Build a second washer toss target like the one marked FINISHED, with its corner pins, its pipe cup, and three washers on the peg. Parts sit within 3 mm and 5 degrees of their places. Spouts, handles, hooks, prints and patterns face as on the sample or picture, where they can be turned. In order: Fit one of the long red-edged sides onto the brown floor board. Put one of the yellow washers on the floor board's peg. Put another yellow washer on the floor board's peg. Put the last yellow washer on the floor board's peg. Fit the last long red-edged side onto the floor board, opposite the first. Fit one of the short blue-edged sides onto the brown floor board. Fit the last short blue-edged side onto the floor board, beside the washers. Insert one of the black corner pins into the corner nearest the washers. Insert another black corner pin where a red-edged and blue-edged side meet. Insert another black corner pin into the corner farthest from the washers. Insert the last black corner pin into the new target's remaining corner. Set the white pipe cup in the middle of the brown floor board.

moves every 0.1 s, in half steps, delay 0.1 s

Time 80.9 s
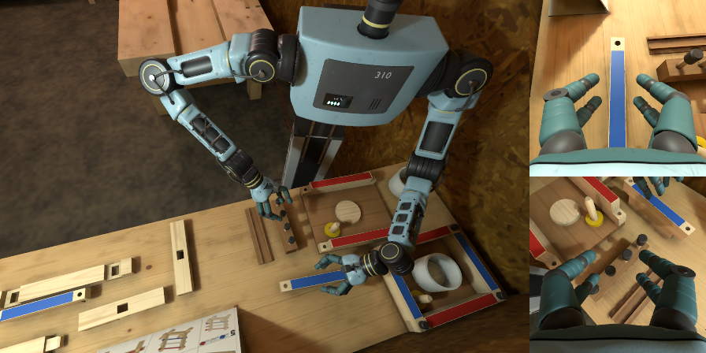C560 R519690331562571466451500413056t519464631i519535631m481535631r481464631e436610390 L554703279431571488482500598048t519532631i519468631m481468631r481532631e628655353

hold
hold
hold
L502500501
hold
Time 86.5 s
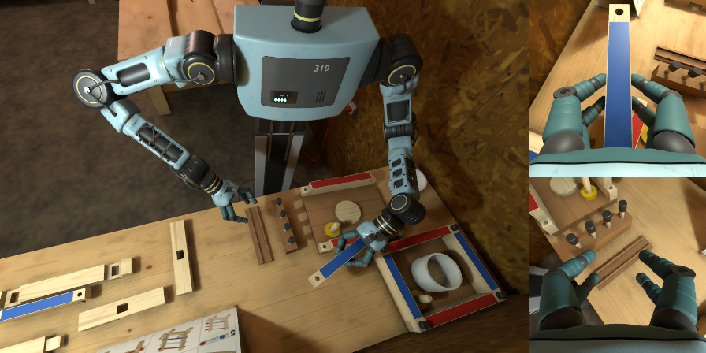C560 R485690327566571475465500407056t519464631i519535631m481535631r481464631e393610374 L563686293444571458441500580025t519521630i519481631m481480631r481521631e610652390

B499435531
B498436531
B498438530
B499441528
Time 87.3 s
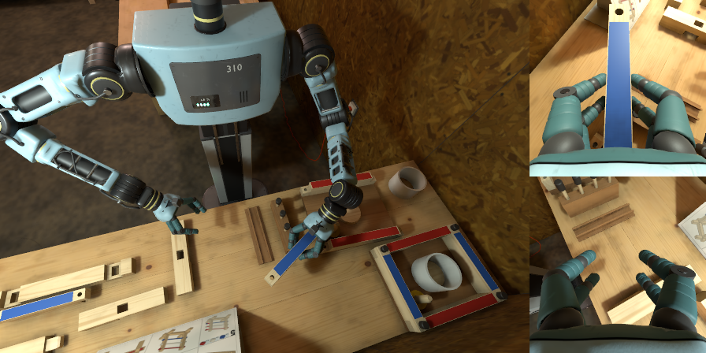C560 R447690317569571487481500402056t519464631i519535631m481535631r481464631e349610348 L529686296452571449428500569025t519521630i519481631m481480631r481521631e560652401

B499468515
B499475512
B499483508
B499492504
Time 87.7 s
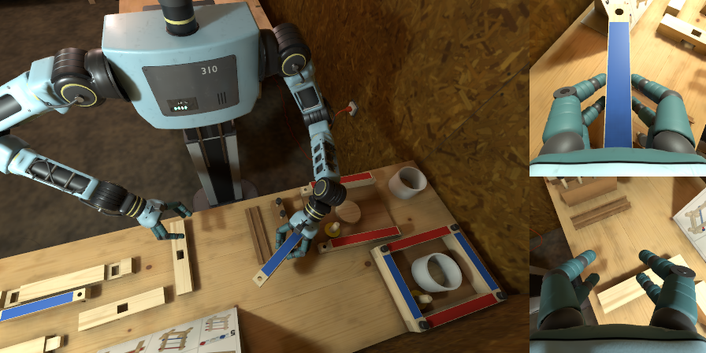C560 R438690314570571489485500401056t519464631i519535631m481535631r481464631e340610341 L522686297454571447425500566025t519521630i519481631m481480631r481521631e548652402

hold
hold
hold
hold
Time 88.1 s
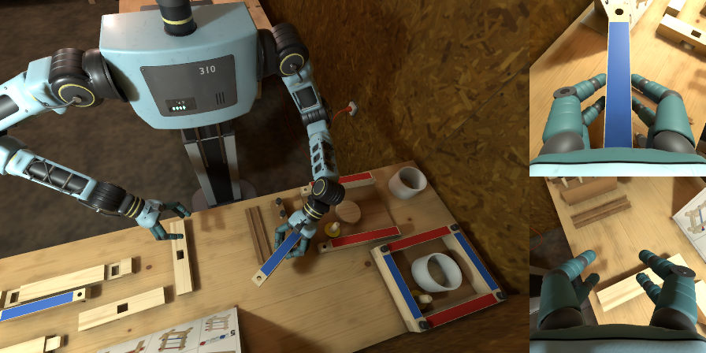C560 R439690315570571489485500401056t519464631i519535631m481535631r481464631e339610341 L523686297454571447425500566025t519521630i519481631m481480631r481521631e548652402

hold
L500480504
L512464509500498500500
L537450522500490500500
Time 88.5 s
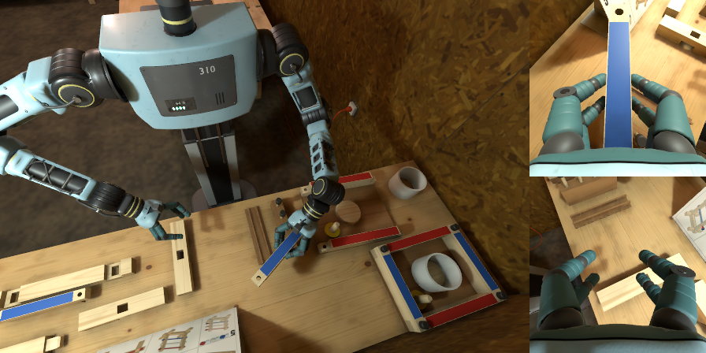C560 R438690314570571489485500401056t519464631i519535631m481535631r481464631e339610341 L523684297454571447425500566025t519521630i519481631m481480631r481521631e548651403

L563446536500484500500
L590458550500476500500
L607472561500472500500
L619486565500468500500
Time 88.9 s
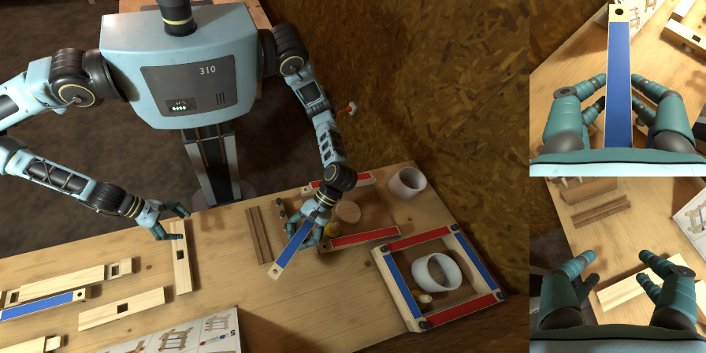C560 R439690315570571489485500401056t519464631i519535631m481535631r481464631e339610341 L536677304460571442418500557025t519521630i519481631m481480631r481521631e552648412

L622494567500466500500
L624498567500466500500
L626500568501466498500
L626500570501466498500
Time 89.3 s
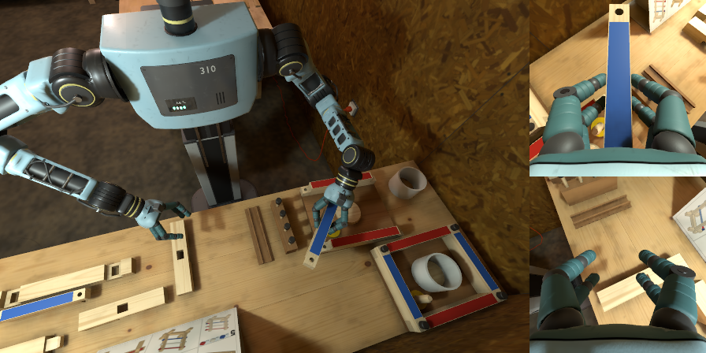C560 R439690315570571489485500401056t519464631i519535631m481535631r481464631e339610341 L557676315472571436408500540025t519521630i519481631m481480631r481521631e551643423

L626500570501466498500
L626500570499466497500
L626500570500466500500
L626500568500466500500
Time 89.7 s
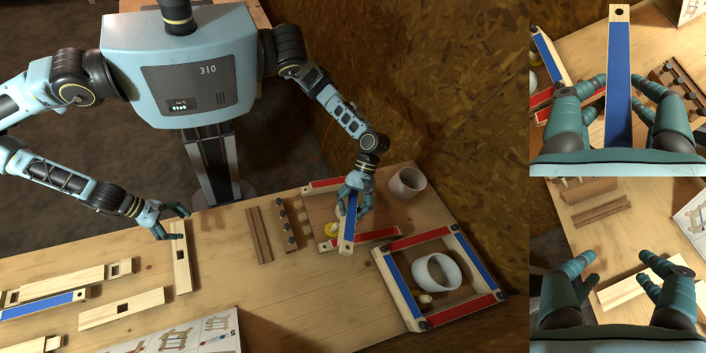C560 R439690315570571489485500401056t519464631i519535631m481535631r481464631e339610341 L578676326485571431402500522025t519521630i519481631m481480631r481521631e548641430

L626500568501466498500
L626498568501464498500
L626500570501464498500
L626502570501464498500
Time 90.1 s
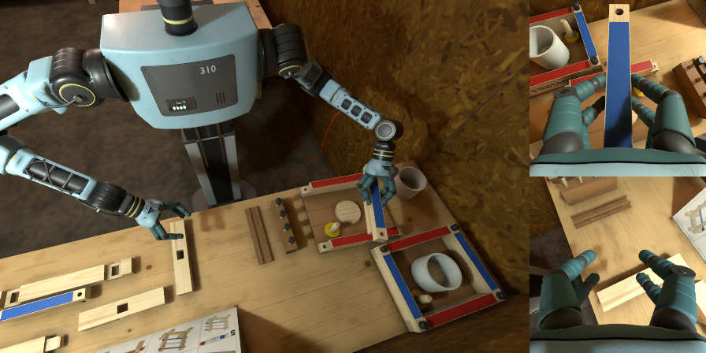C560 R439690315570571489485500401056t519464631i519535631m481535631r481464631e339610341 L599676337498571430400500502025t519521630i519481631m481480631r481521631e548640431

L622508567501466498500
L616532562500468500500
L601558555500472500500
L574592542501478498500
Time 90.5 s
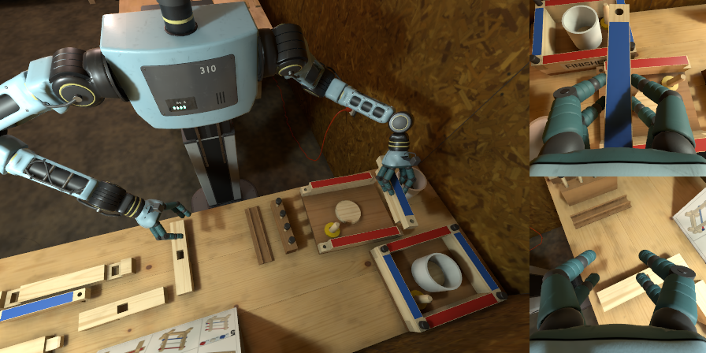C560 R439690315570571489485500401056t519464631i519535631m481535631r481464631e339610341 L619680347510571430401499485025t519521630i519481631m481480631r481521631e550640429

L545612527501486498500
L522614517
L507598509
L500568504
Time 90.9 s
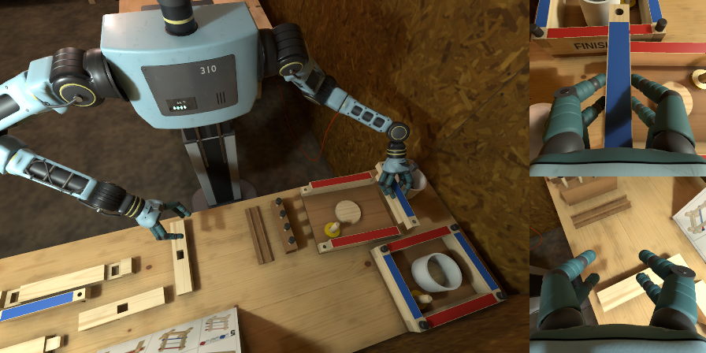C560 R439690315570571489485500401056t519464631i519535631m481535631r481464631e339610341 L626698350515571431402500479025t519521630i519481631m481480631r481521631e551644422

L497540503
hold
hold
hold
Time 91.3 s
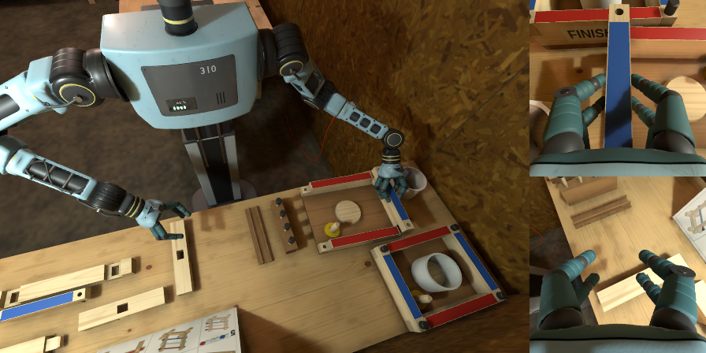C560 R439690315570571489485500401056t519464631i519535631m481535631r481464631e339610341 L625704351515571431402500479025t519521630i519481631m481480631r481521631e550645421

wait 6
L496498499
hold
hold
hold
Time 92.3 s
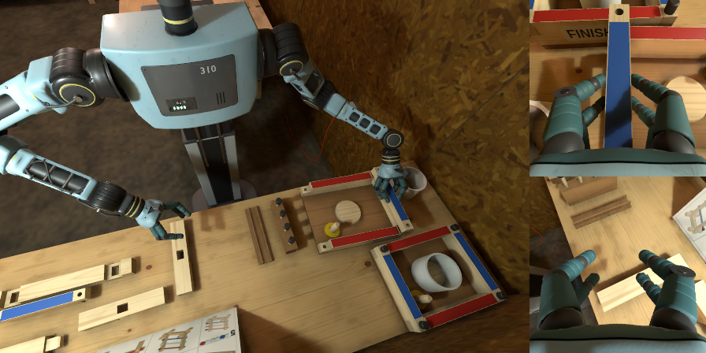C560 R439690315570571489485500401056t519464631i519535631m481535631r481464631e339610341 L625704350515571431402500479025t519521630i519481631m481480631r481521631e550645421

hold
L499502502
L501506503
L501510503501498498500
L501510503
L499512502
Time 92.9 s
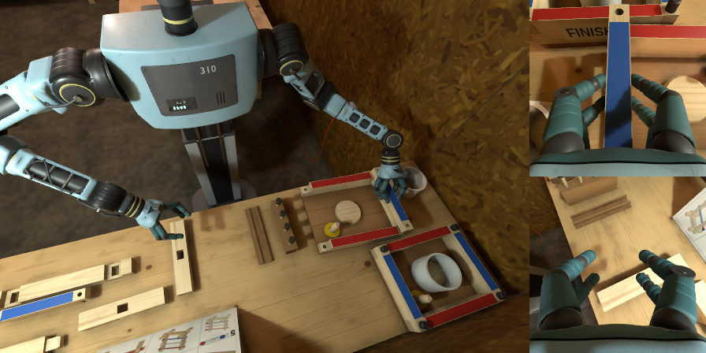C560 R439690315570571489485500401056t519464631i519535631m481535631r481464631e339610341 L626705350516571432402501478025t519521630i519481631m481480631r481521631e550646420

L499512502
L499512502
L499512502
L499512502
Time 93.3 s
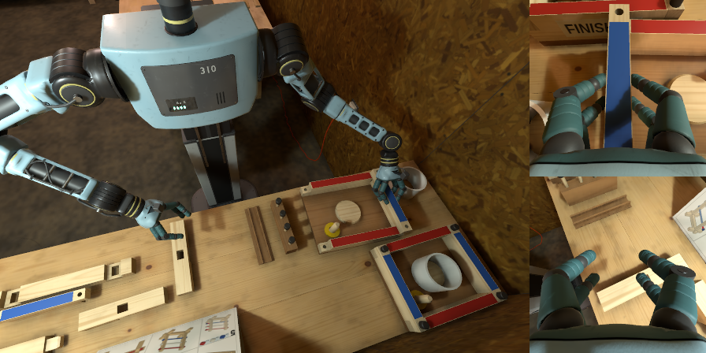C560 R439690315570571489485500401056t519464631i519535631m481535631r481464631e339610341 L626708351516571432403501478025t519521630i519481631m481480631r481521631e550646418

L497512501
L497512501
L497512501
L497512501
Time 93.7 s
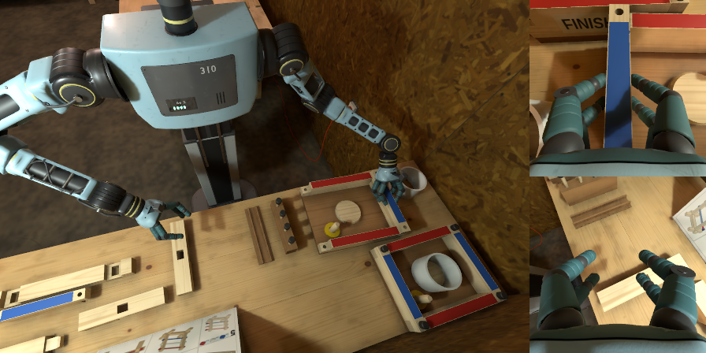C560 R439690315570571489485500401056t519464631i519535631m481535631r481464631e339610341 L626710350516571432403501478025t519521630i519481631m481480631r481521631e550647417

L497512501
L497510501
L496506500
hold
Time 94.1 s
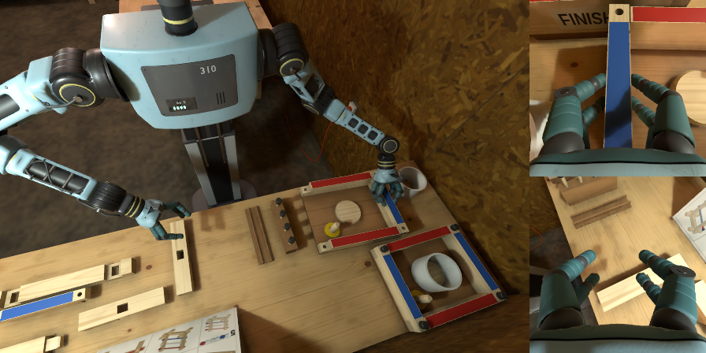C560 R439690315570571489485500401056t519464631i519535631m481535631r481464631e339610341 L626712350516571432402501478025t519521630i519481631m481480631r481521631e550647416

hold
hold
L497500501t500493498i500511496m500512496r500488496
Lt500498499i500503499m500504499r500497499
Lt500501500i500499500m500499500r500501500
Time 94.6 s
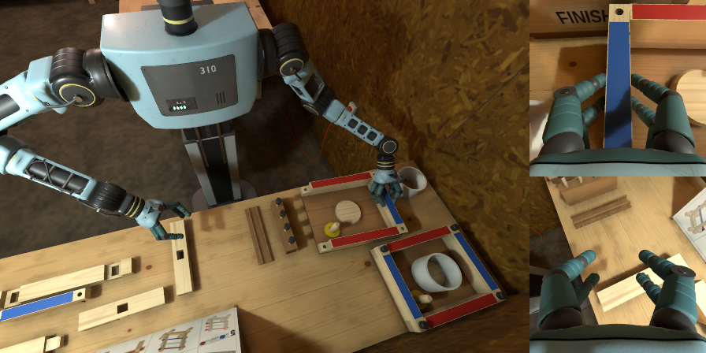C560 R439690315570571489485500401056t519464631i519535631m481535631r481464631e339610341 L625713350516571432403501478026t519522630i519480631m481480631r481522631e550647416

Lt500503500i500497500m500497500r500503500
Li500498500
hold
R496500500t500505500i500495500m500495500r500505500 L499494502t500506500i500492500m500492500r500507500
R484500492501498503500 L499480504t500507500i500491500m500491500r500508500
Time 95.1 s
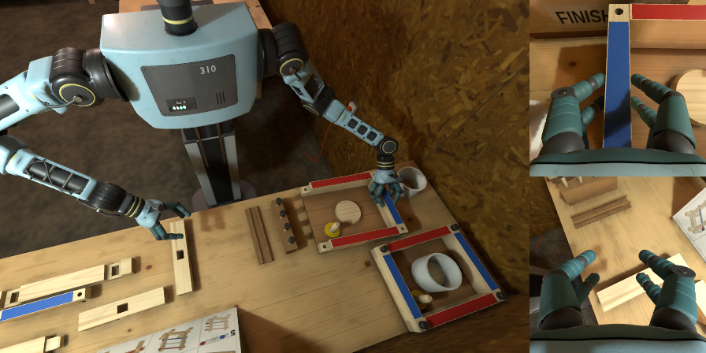C560 R439690315570571489485500401055t519464631i519535631m481535631r481464631e339610341 L625713350516571432403501478032t519525630i519477631m481477631r481525631e550647416

R466502483502496507500t500505500i500495500m500495500 L497458508500498500500
R440504467501492513500t500501500i500499500m500499500r500501500 L491430518500494500500
R417508454501490520500t500504499i500494499m500494499r500506499 L482410536500488500500t500502501
R396508442502488524500t500501500i500499500m500499500r500500501 L471406562497478501500
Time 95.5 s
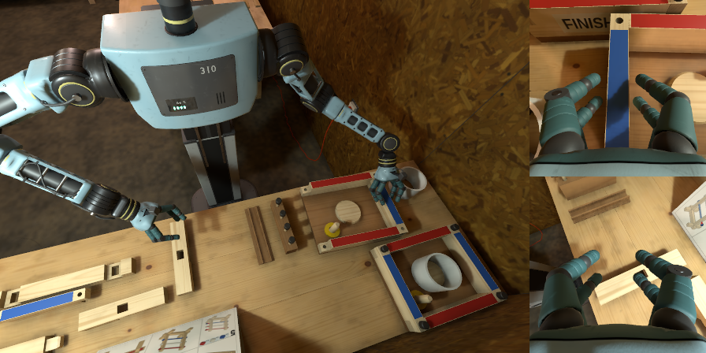C560 R432691311566575492488500401046t519469631i519531631m481531631r481469631e338604339 L625705352518572433403501476046t519531630i519469631m481469631r481532631e548646423

R383508435502486524500t500505499i500493499m500493499r500506499 L459414587497470501500
R378506431501484526500t500501500i500500501m500500501r500501500 L450436607498462499500
R378506431501484526500t500505499i500493499m500493499r500508499 L445456620498458499500e383480580
R378508431501484526500t500499501i500502501m500502501r500499501 L443476626498456499500
